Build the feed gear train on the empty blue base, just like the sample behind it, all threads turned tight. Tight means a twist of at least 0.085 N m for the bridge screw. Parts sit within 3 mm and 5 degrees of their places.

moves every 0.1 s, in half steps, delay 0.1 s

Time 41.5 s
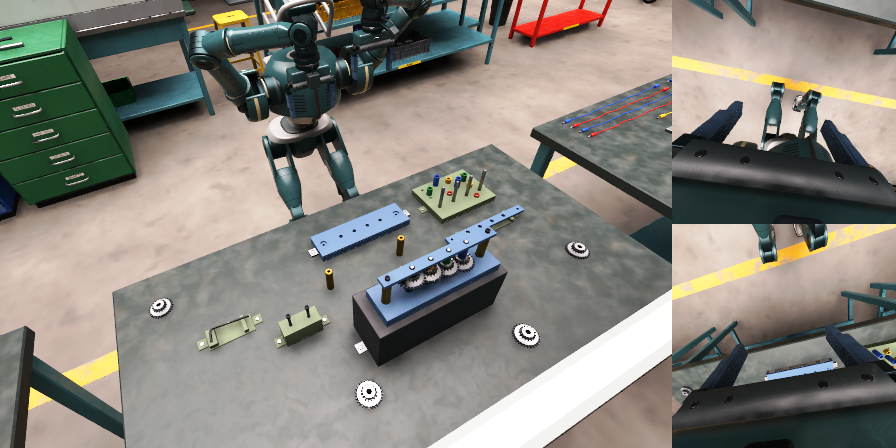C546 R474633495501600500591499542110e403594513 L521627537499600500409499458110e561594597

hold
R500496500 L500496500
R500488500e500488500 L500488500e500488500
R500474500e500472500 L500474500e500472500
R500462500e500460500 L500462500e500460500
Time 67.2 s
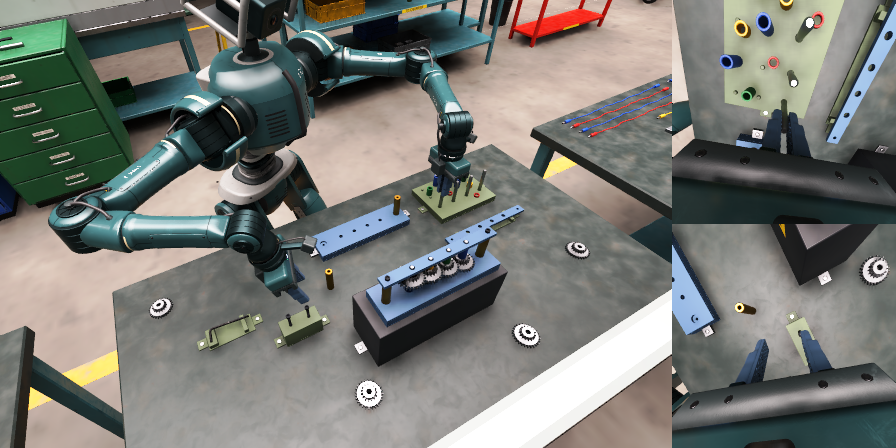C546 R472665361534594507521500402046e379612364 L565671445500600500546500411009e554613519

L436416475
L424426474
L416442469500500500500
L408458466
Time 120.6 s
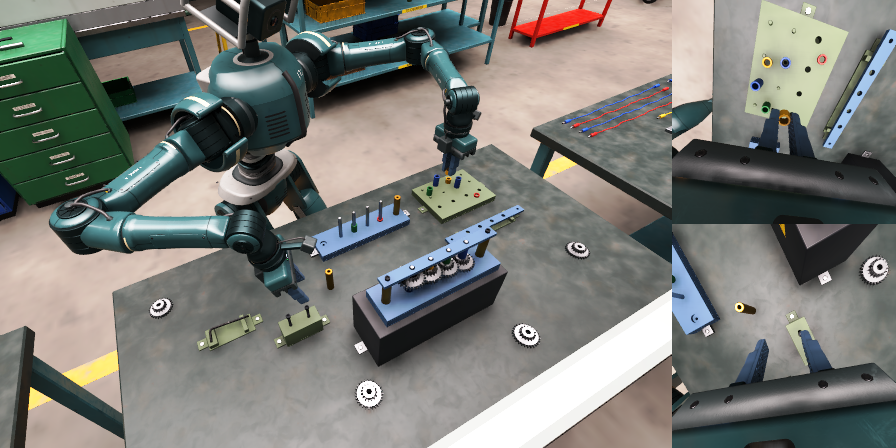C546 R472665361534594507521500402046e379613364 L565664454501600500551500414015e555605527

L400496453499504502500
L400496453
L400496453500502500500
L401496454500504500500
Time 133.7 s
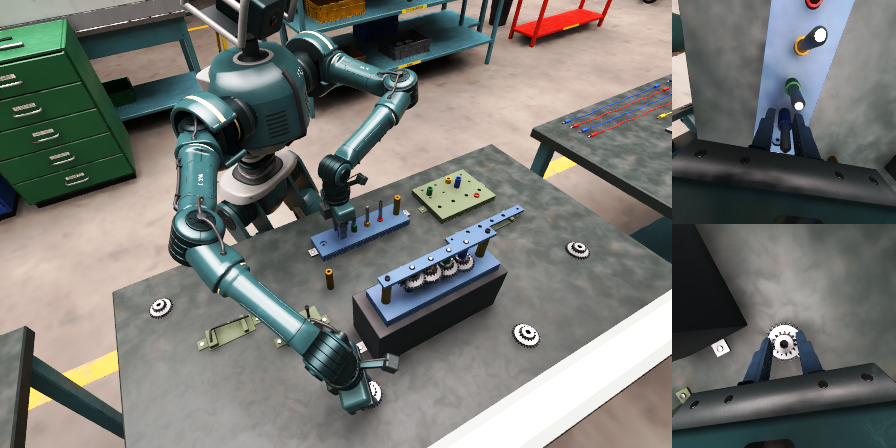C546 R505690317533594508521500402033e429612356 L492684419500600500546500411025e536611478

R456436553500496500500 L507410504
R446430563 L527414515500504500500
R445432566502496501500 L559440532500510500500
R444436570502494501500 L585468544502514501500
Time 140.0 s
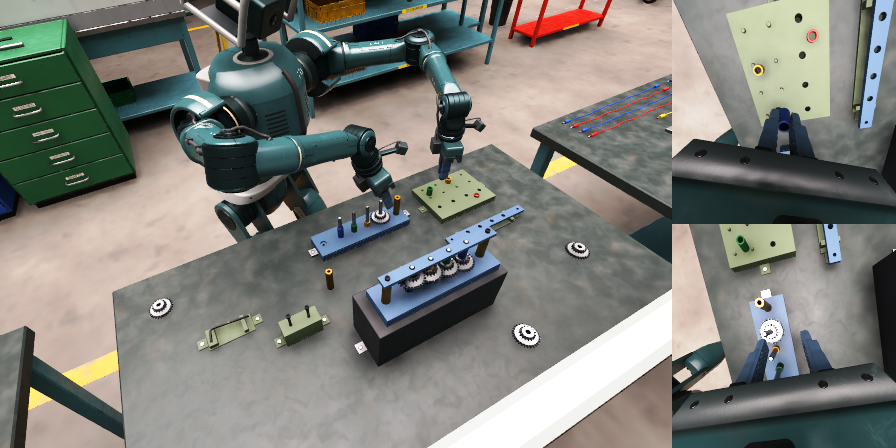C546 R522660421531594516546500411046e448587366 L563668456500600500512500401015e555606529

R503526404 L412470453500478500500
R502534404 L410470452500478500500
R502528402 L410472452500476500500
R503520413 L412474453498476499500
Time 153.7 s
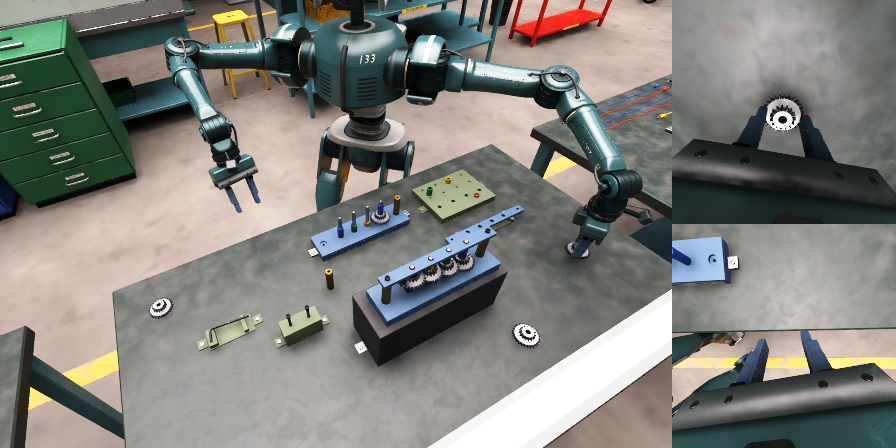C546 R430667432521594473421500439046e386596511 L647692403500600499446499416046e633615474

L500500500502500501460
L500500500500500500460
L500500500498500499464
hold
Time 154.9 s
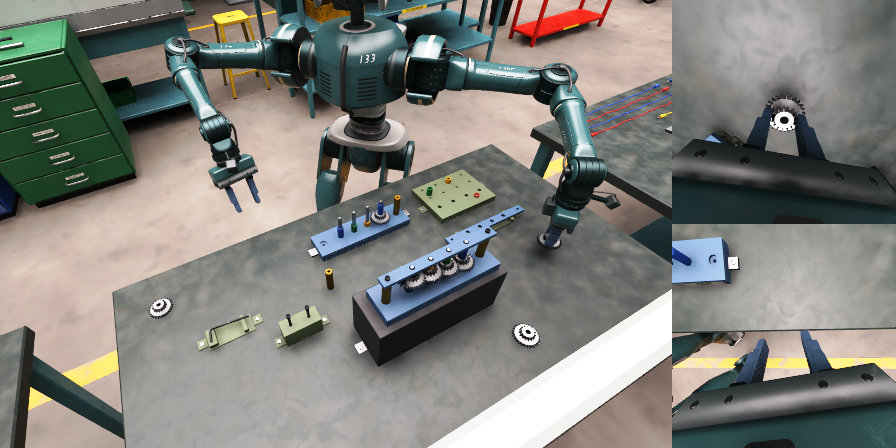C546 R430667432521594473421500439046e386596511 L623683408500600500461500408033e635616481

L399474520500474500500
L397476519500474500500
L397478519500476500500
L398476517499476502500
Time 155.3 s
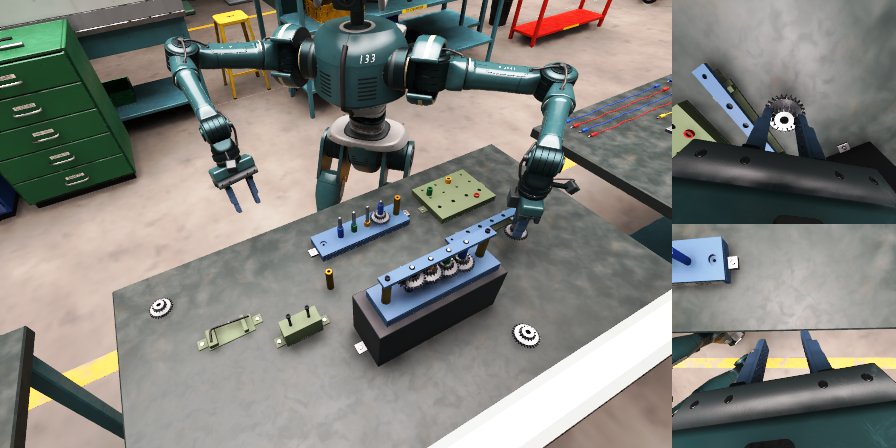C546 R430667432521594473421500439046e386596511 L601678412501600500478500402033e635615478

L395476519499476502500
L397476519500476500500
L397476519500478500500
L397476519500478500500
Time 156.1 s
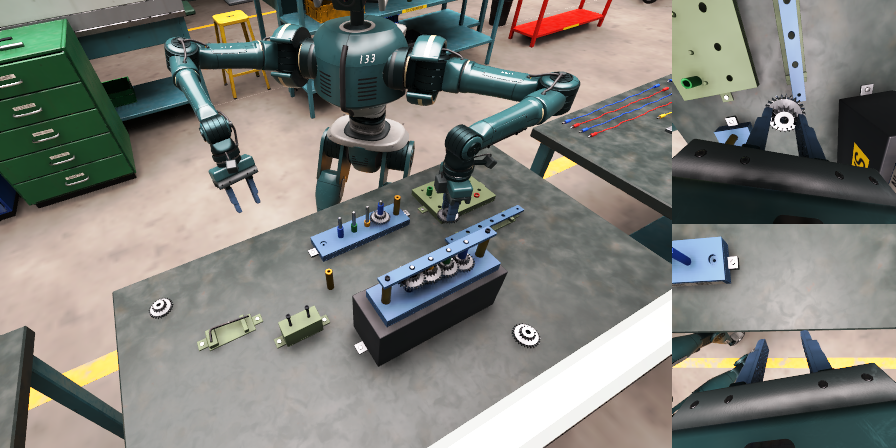C546 R430667432521594473421500439046e386596511 L557668420500600500512500401033e623610456

L396478521500476500500
L397478519499476502500
L400478518499476502500
L400480518500476500500e415472439
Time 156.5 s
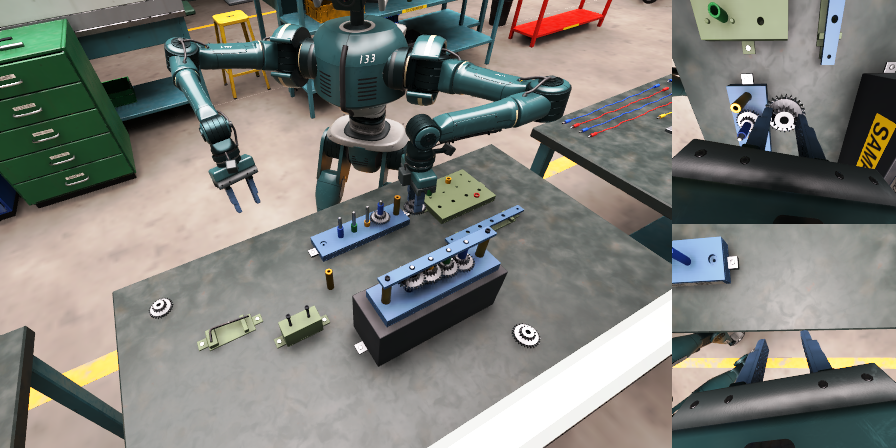C546 R430667432521594473421500439046e386596511 L535664424500600500529500404033e608606441

L400482518500478500500
L404488517497480501500
L413492516499480502500
L442504511499486502500
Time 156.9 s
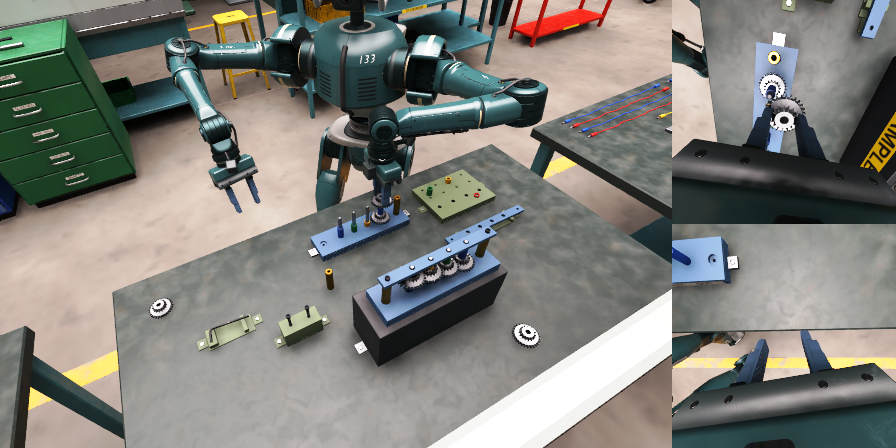C546 R430667432521594473421500439046e386597511 L517662427500600500541500409033e594602432

L467512506
L489514501500498500500
L498510499
hold
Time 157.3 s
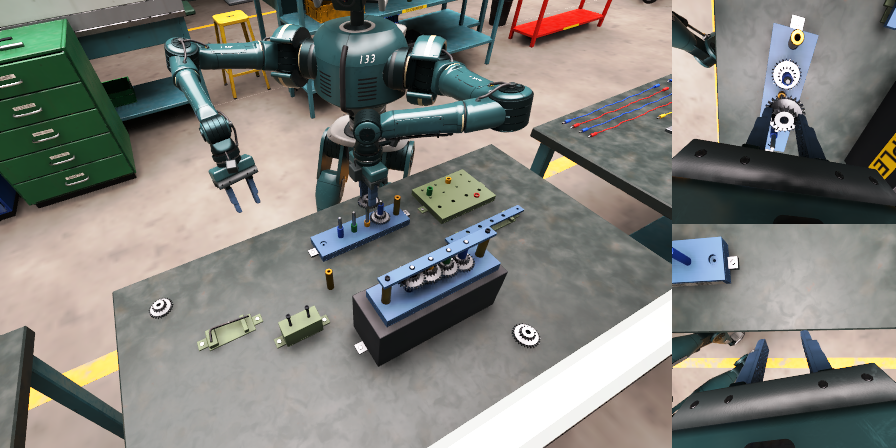C546 R430667432521594473421500439046e386597511 L511664428500600500546500411033e585602429

hold
hold
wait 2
L497506503
L494512506499502502500
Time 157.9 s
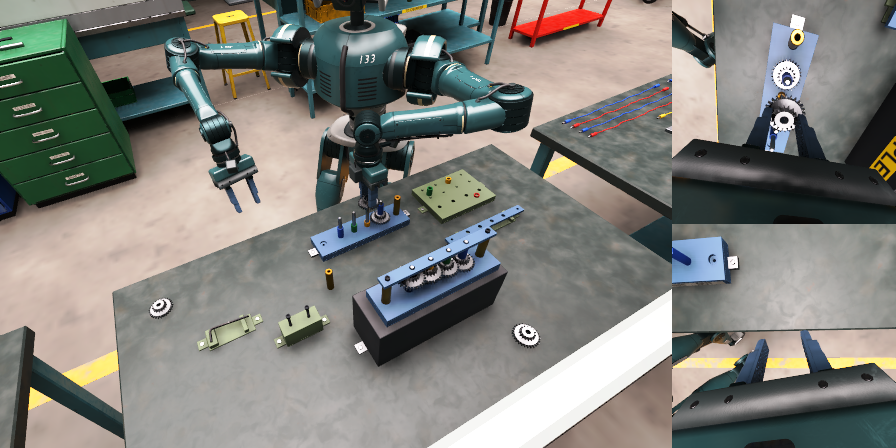C546 R430667432521594473421500439046e386597511 L511664428500600500546500411033e585602429

L494512504
L497510501
L500510500
L500514500
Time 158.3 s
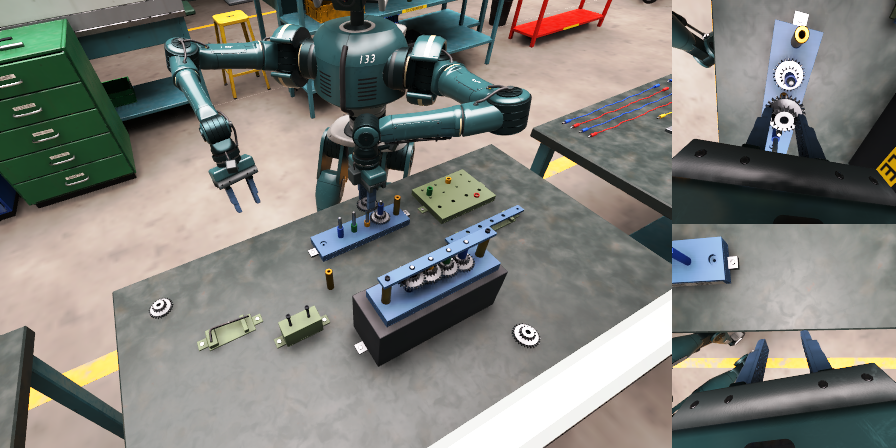C546 R430667432521594473421500439046e386597511 L510667429499600500545500411033e585603428

L500532500
L499550502
L499558502e493522496
L500554500e495516496
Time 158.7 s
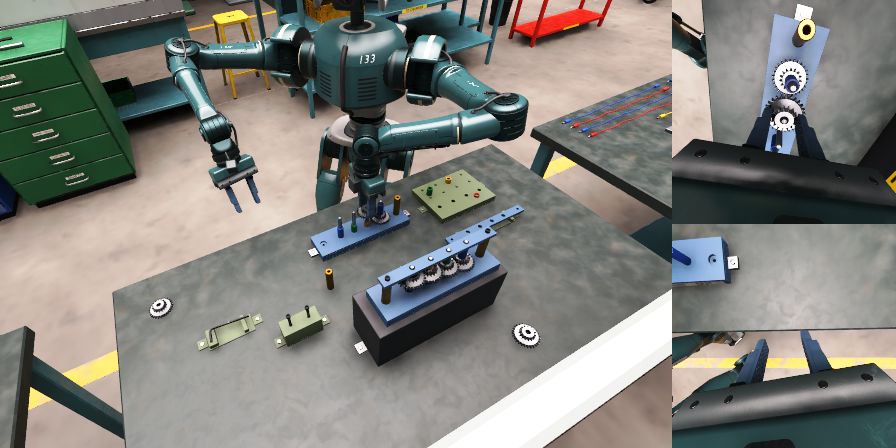C546 R430667432521594473421500439046e386597511 L510675429500600500545500411033e584607428

L500536500
L500518500
hold
hold
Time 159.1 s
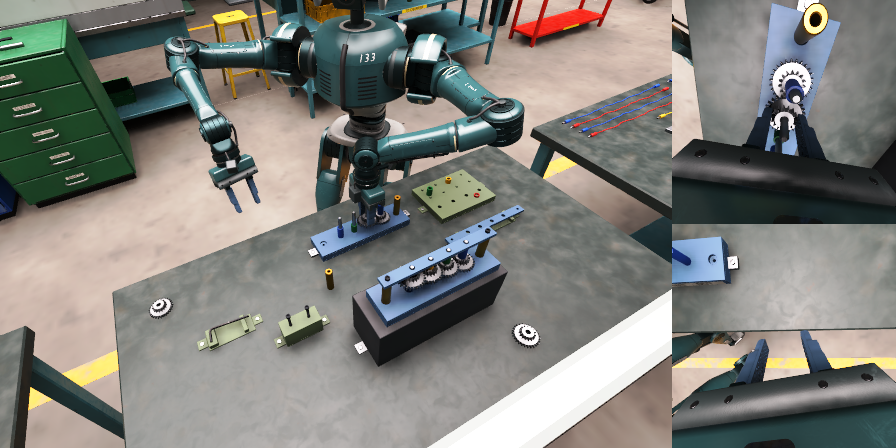C546 R430667432521594473421500439046e386596511 L510682429499600500545500411033e583610427

L499502502500500500513
hold
hold
hold
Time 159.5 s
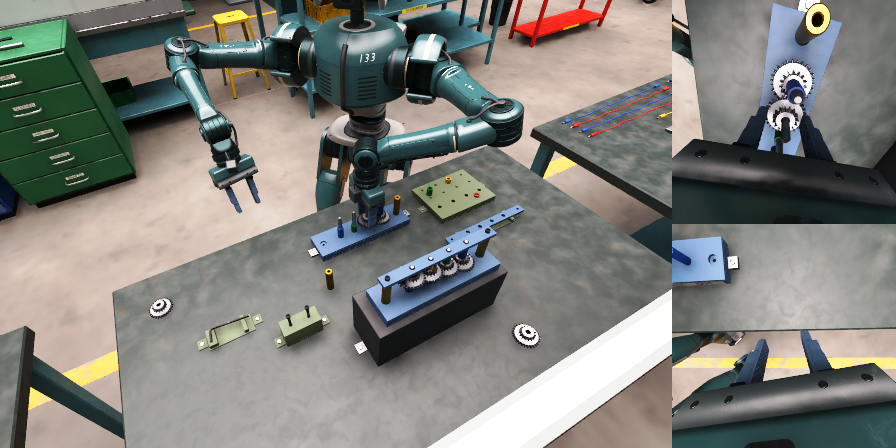C546 R430667432521594473421500439046e386596511 L510682429499600500545500411046e583610427

L501494498
L501470498
L505444497
L523424493500498500500
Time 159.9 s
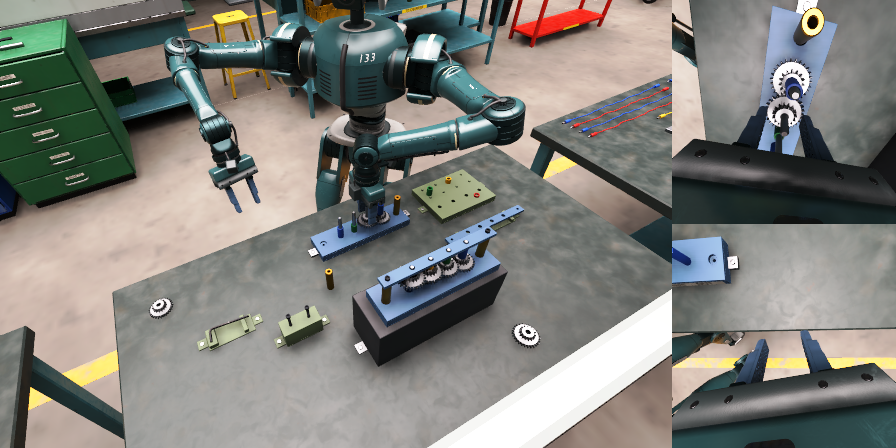C546 R430667432521594473421500439046e386596511 L510676429499600500545500411046e584607428

L547418486499496502500
L571428477496494505500
L589446472496494505500
L598472469496492505500
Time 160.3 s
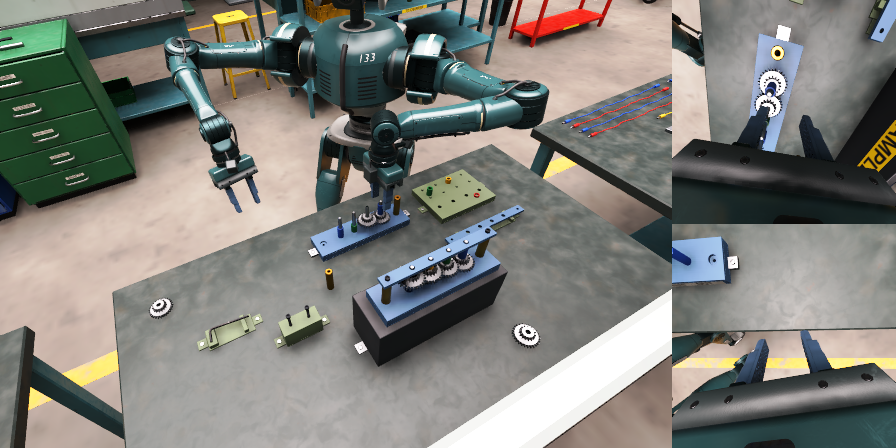C546 R430667432521594473421500439046e386596511 L524661425496600497548500413046e600603436

L603494466494490506500
L603512466494490506500
L603522466494490506500
L603526466496490507500
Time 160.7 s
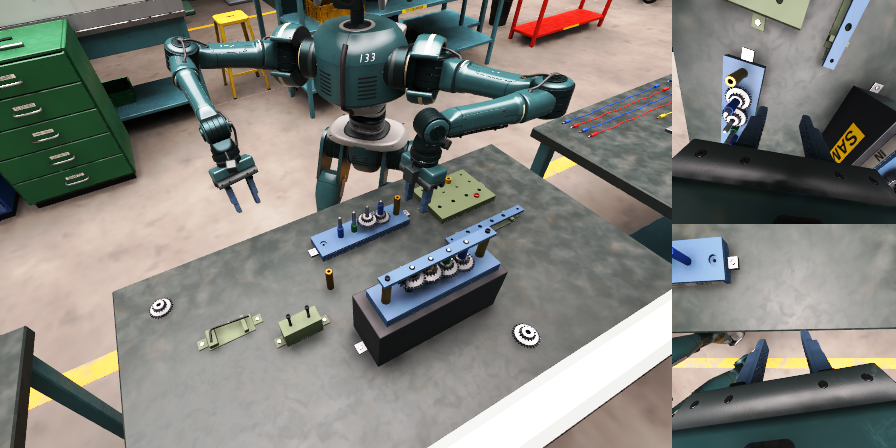C546 R430667432521594473421500439046e386596511 L543662418492599493554499416046e616607447

L603526466496490507500
L603524466494492506500
L601524465494492506500
L601524461494490506500e528516562
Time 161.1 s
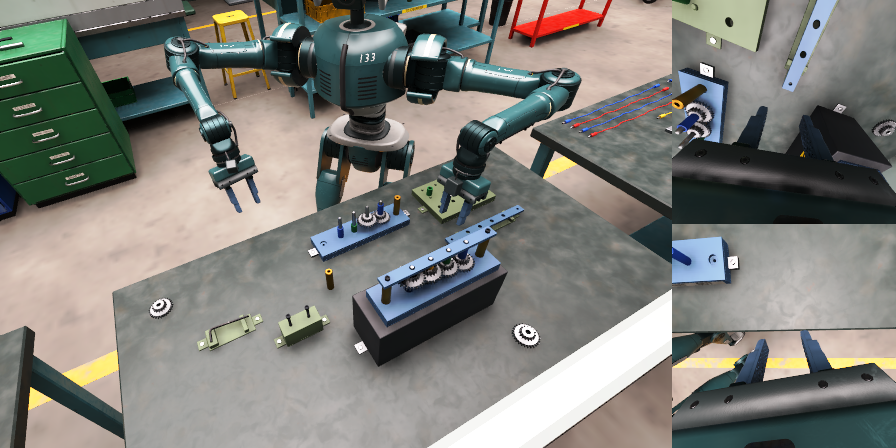C546 R430667432521594473421500439046e386596511 L565667411487598488559498420046e629612464

L600524457494490506500e521516551
L593522446494490506500e511510531
L585520433494490506500e501502504
L574518419494490506500
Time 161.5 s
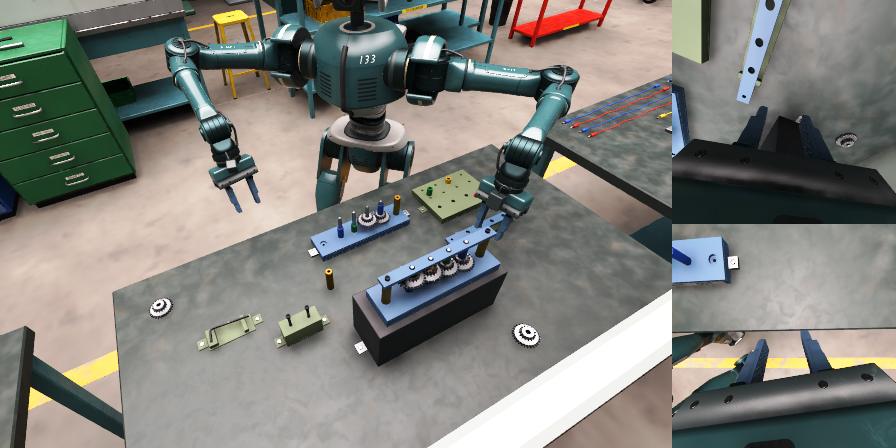C546 R430667432521594473421500439046e386597511 L586672401483597483565498424046e633614475

L567516408494490506500
L560514404494490506500
L557514403494490506500
L545514399494490506500e463490431
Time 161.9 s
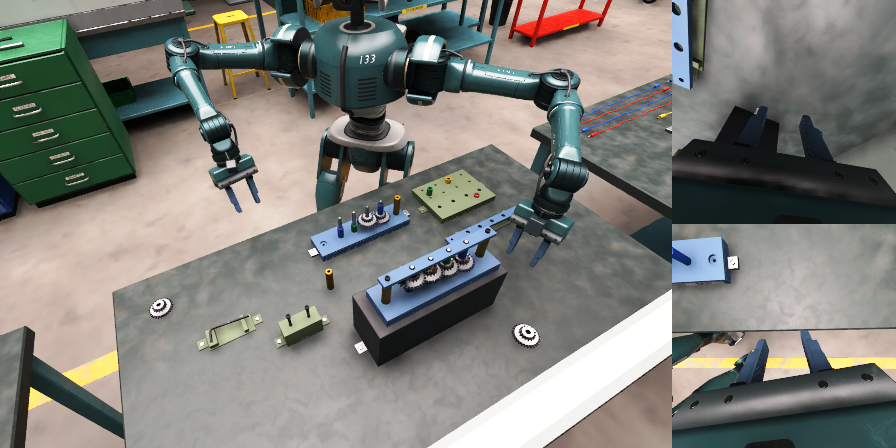C546 R430667432521594473421500439046e386597511 L602675379479595477571499430046e629614465

Re501498498 L527514395493490508500e448490420
L489516396491490508500e437496415
L457516398492490506500
L438520404494492506500
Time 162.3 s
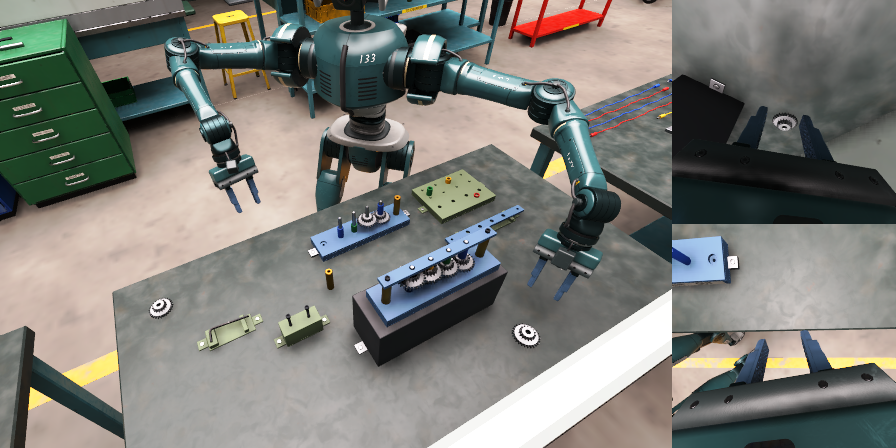C546 R430667432521594473421500439046e386596511 L602679358476592471576499435046e616613447

L439524415494492506500
L454528439
L471526466497496501500
L488520486
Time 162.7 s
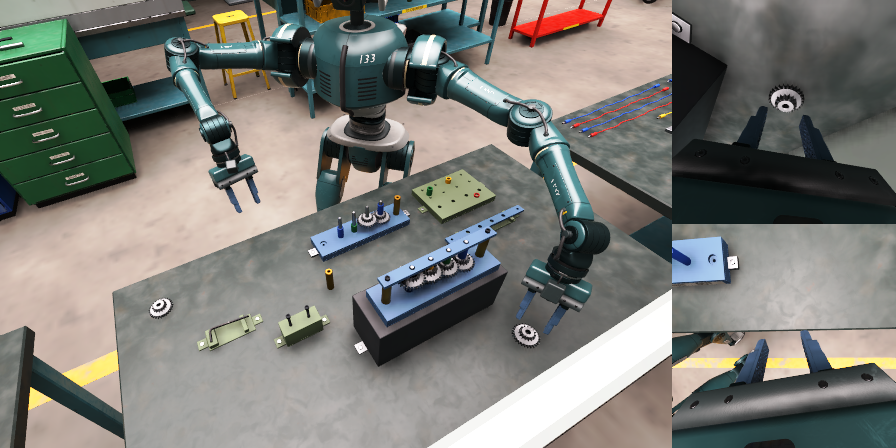C546 R430667432521594473421500439046e386596511 L594683345474591467579500438046e604617437

L496514494
hold
hold
hold
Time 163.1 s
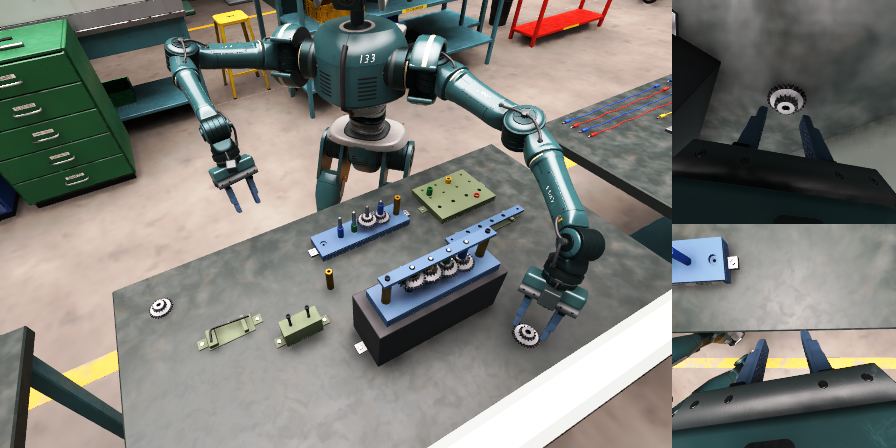C546 R430667432521594473421500439046e386596511 L593686344474591466579500439046e600619435

hold
hold
L499490502499508502500
L497482501499514502500
L498490499500512500500
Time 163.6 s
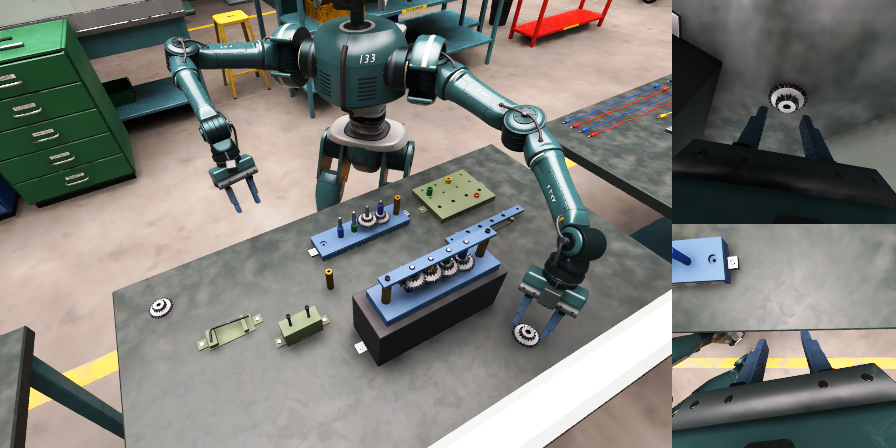C546 R430667432521594473421500439046e386596511 L593684344473590467577500436046e600619435

L498506499500508500500
L500514500
L502512501
hold
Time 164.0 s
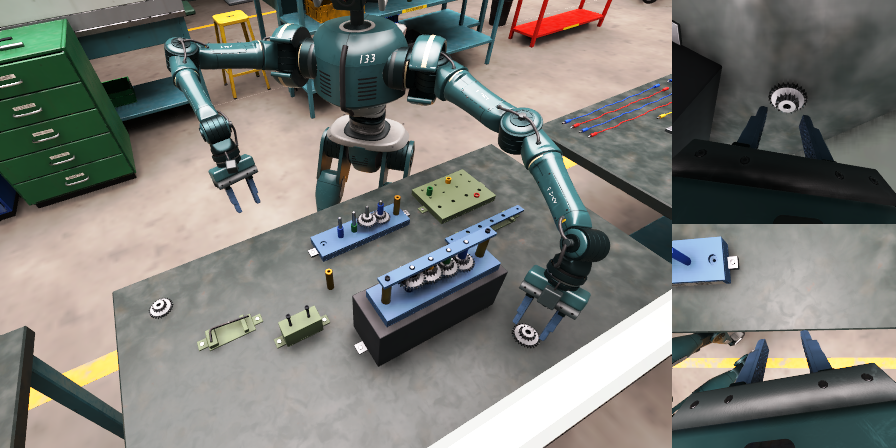C546 R430667432521594473421500439046e386596511 L593686344471590469574500432046e598620434

hold
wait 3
L503506499
L504512499
L502520501
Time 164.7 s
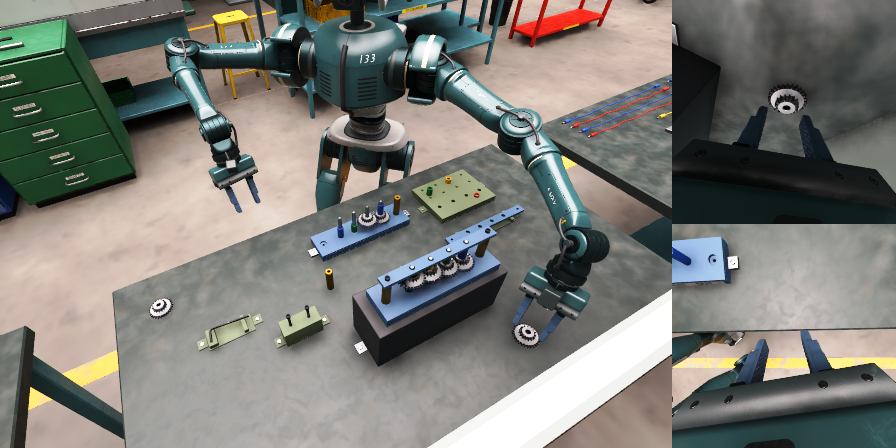C546 R430667432521594473421500439046e386596511 L593686344471590468574500432046e597621434

L500520500
L500514500
L501508498
hold
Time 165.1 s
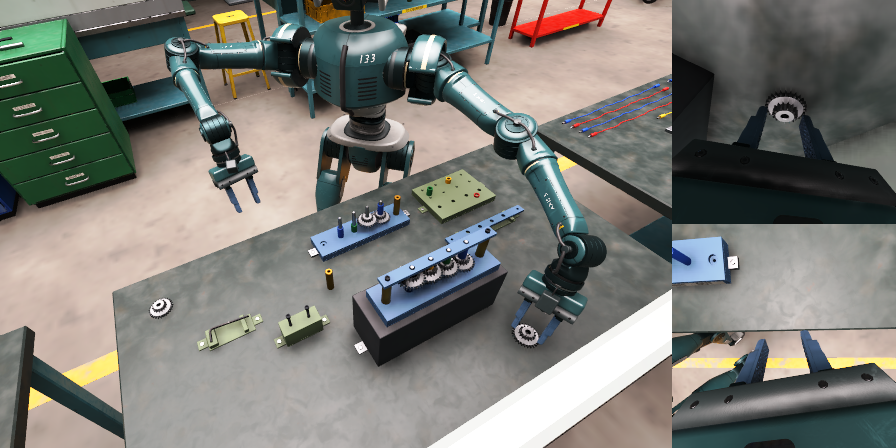C546 R430667432521594473421500439046e386596511 L594690344471590468574500432046e596623433

hold
hold
L502500501500500500460
L500500500500500500460
L500502500500500500460
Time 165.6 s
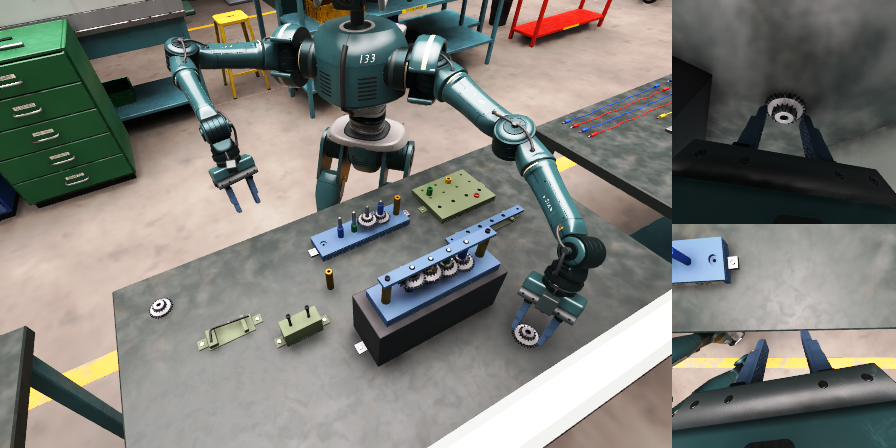C546 R430667432521594473421500439046e386596511 L594690344471590468574500432041e595624433

L500502500500500500464
hold
hold
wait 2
L514492521500502500500
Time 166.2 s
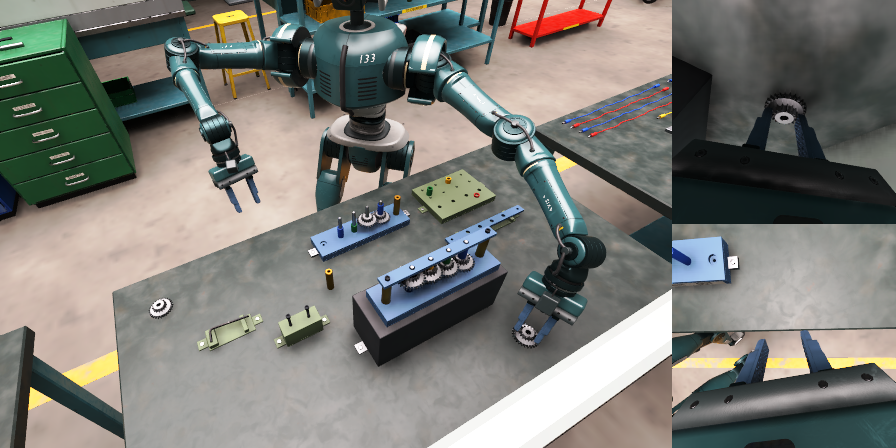C546 R430667432521594473421500439046e386596511 L593690344471590468574500432033e595624433

L530482545500504500500
L545468569500506500500
L547462582502506501500
L546466593502506501500
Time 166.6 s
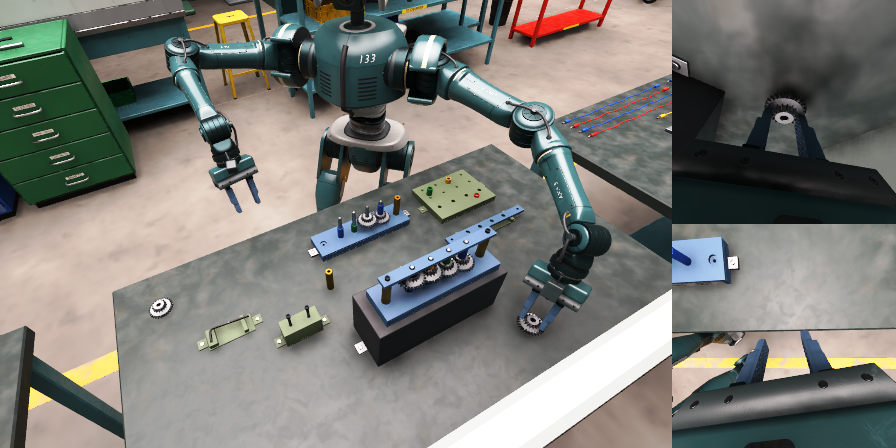C546 R430667432521594473421500439046e386596511 L600686354471591470572500430033e615617446

L536472596499506502500
L503474595499508502500
L467476595499508502500
L445476592500508500500
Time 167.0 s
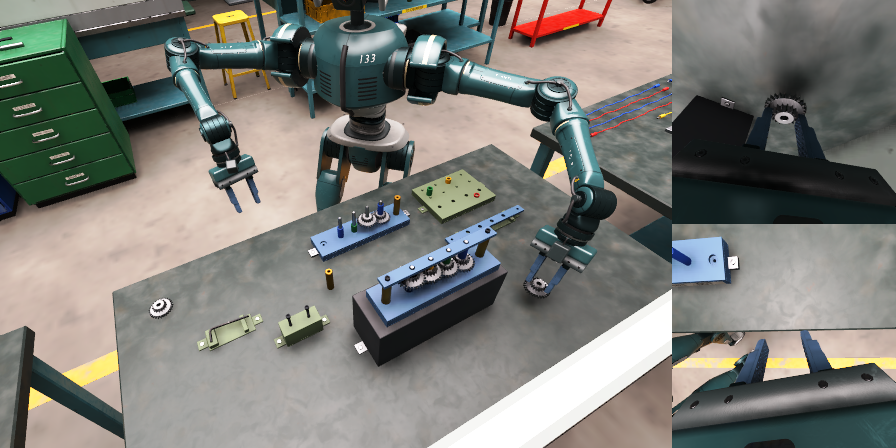C546 R430667432521594473421500439046e386596511 L605681372469590471569500427033e627614461

L441476592500508500500
L438476589502508501500e523502564
L433478585502506501500e516506555
L424476572499506502500e511506539
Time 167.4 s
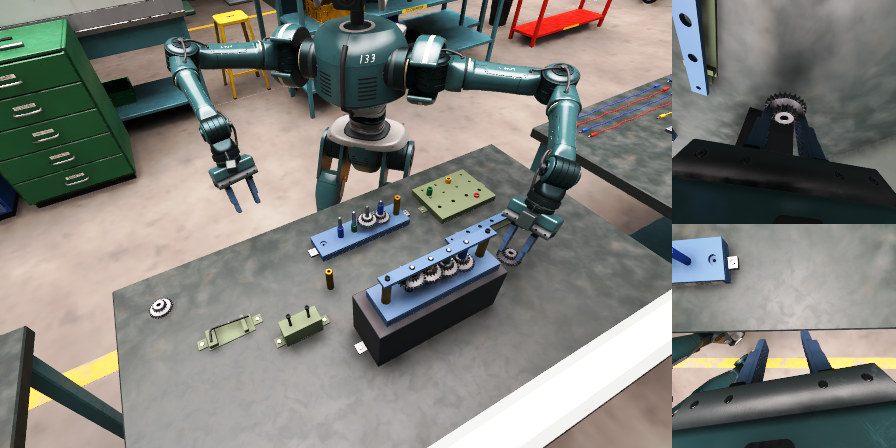C546 R430667432521594473421500439046e386597511 L593677391468591472565500424033e634614477

L415476563499508502500e506502521
L406478550502508501500e497502495
L400478537500508500500
L396478530500508500500
